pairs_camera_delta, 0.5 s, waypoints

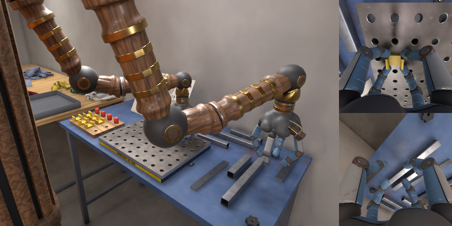R 359 154 790, -1 92 39, -74 -27 61, 59, tips 0 -40 179, 39 0 179, 0 40 179, -40 0 179. L 61 114 1128, 1 92 40, 5 40 -92, 44, tips 0 32 178, 32 1 178, -1 -32 178, -32 -1 178. Base. Camera 1454, 1 -92 -39

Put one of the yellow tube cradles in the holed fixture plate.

R: position x=+0 y=+0 z=+0 rotation rx=+0.0 ry=+0.0 rz=-0.1 grip=+1 thumb thumb_x=+0 thumb_y=+0 thumb_z=+0 index index_x=+0 index_y=+0 index_z=+0 middle middle_x=+0 middle_y=+0 middle_z=+0 ring ring_x=+0 ring_y=+0 ring_z=+0 | L: position x=+0 y=+1 z=+0 grip=+7 thumb thumb_x=+0 thumb_y=+4 thumb_z=+0 index index_x=+4 index_y=+0 index_z=+0 middle middle_x=+0 middle_y=-4 middle_z=+0 ring ring_x=-4 ring_y=+0 ring_z=+0 | base forward=+0 left=+0 turn_left=+0.0
